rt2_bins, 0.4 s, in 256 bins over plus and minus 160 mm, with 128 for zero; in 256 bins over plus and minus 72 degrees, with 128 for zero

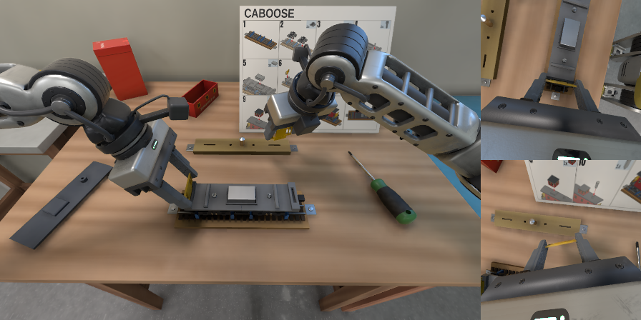R 470 -92 94, 41 14 -90, 33 -95 0, 54. L 330 96 80, 0 -44 -90, -100 2 -1, 54. Base. Head 0 48. Camera 118 0 387, 67 0 -74, 0 -100 0

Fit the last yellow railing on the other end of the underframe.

0 89 125 134 128 128 171 136 128 128 128 128 128 128 136 128 128 128 128 128
